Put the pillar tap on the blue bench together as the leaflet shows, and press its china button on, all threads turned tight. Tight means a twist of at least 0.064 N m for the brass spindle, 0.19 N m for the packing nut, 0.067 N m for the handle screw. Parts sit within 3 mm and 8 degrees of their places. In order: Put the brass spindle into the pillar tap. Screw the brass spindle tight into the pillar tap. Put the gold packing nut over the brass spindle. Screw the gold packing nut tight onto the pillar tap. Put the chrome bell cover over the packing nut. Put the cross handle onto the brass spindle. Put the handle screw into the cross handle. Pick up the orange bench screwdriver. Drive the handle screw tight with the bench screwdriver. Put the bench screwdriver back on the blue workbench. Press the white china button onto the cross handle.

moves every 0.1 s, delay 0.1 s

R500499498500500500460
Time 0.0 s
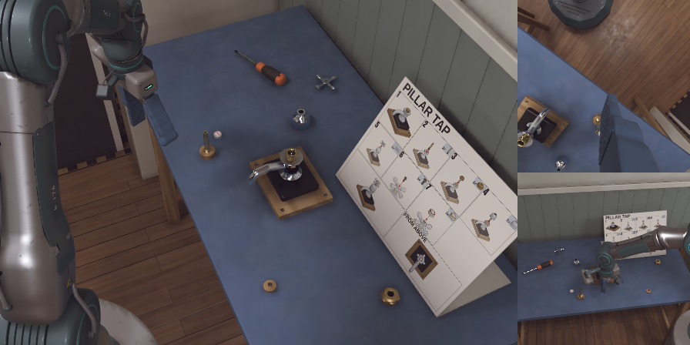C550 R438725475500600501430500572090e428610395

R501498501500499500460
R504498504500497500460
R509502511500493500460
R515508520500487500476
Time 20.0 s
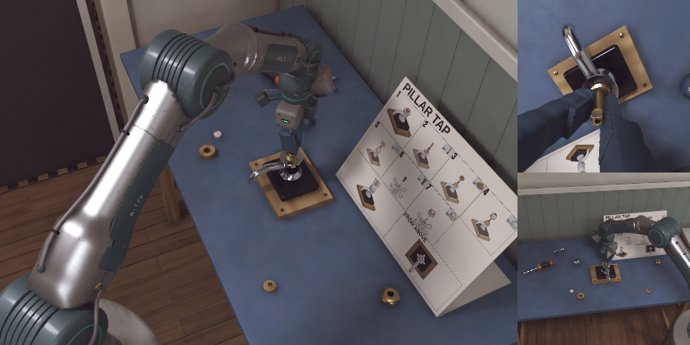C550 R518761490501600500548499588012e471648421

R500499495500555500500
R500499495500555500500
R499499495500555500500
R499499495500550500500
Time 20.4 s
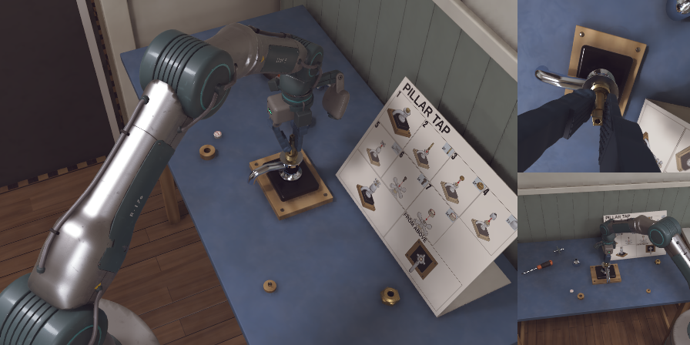C550 R519761489501600501597499524012e472648421

R499499496500543500500
R499499497500530500500
R499499497500514500500
hold
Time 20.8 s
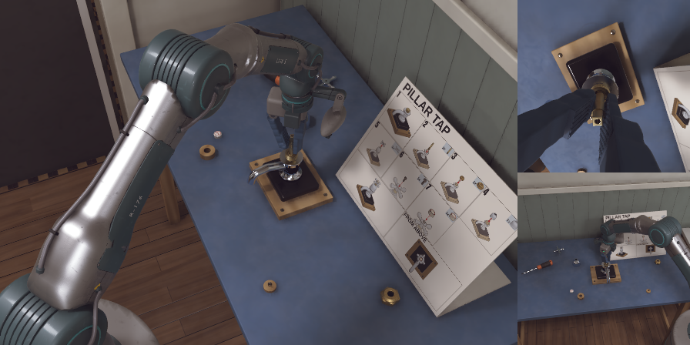C550 R519761488501600500595499470012e472647420

hold
R499499498500499500512
hold
hold
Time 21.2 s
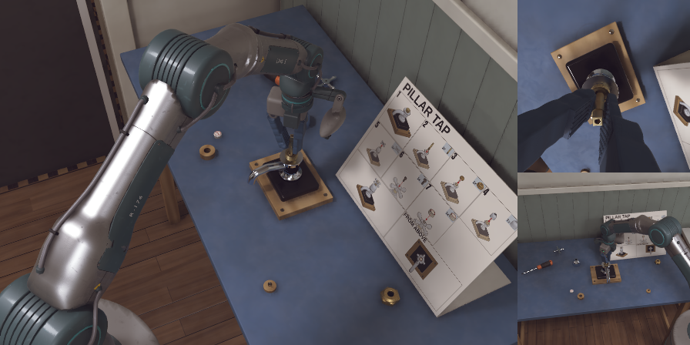C550 R519761488501600500595499469016e472647420

hold
hold
R501498499500498500500
R502498499500495500500
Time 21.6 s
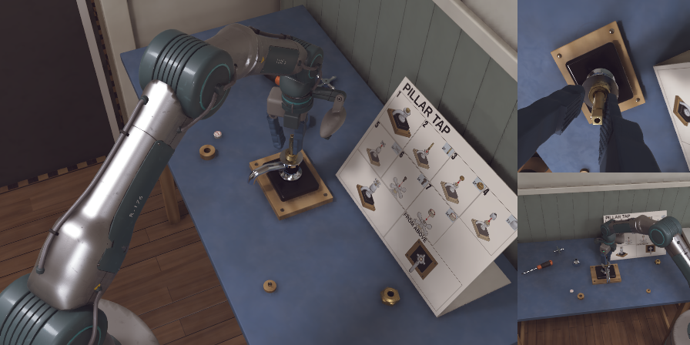C550 R519761488501600500595499470024e472647420

R502499499500486500500
R501499500500476500500
R500498502500465500500
R500498503500457500500
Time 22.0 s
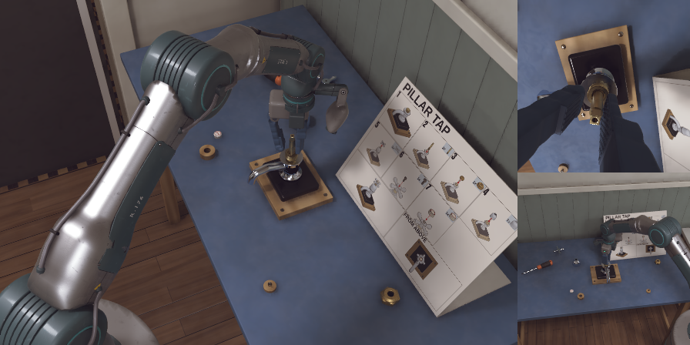C550 R519761488501600500600499497024e472648421

R499499502500451500500
R498499502500447500500
R497498502500446500500
R496498501500445500500
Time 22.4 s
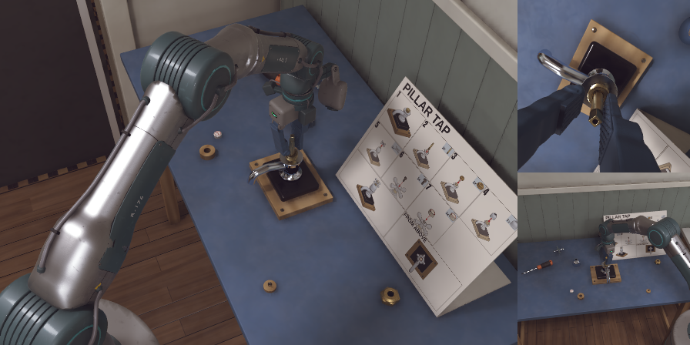C550 R519761490501600500575499566024e472649422

R496498500501445501500
R496498500501445501500
R496499499500445500500
R495499498500445500500
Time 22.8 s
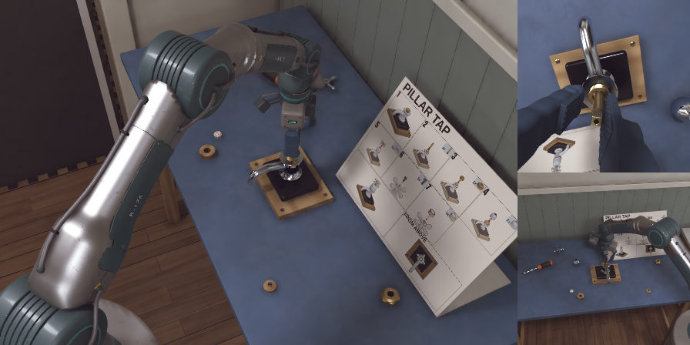C550 R517761491501600500501500600024e471649422

R495498497500446500500
R496498497500446500500
R497499496500445500500
R498499495500445501500
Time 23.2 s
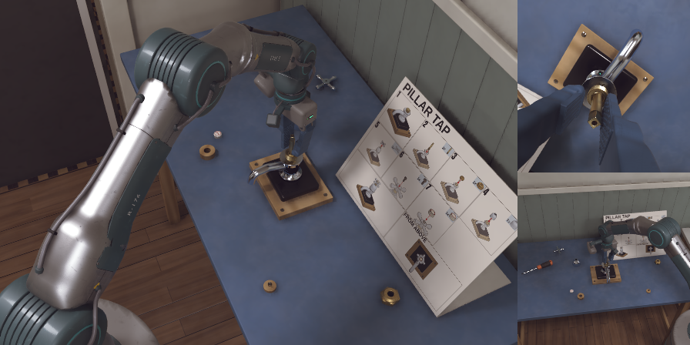C550 R516761490501600500427501569024e470647422

R498499494500445501500
R499498494500445500500
R500498495500445500500
R501498495500446500500
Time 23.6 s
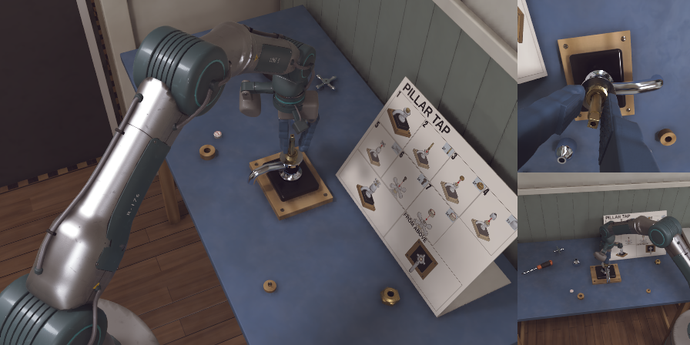C550 R515761488501600501400501492024e470646421

R501499495500446500500
R502499495500445500500
R503498496500445500500
R504498497500445500500
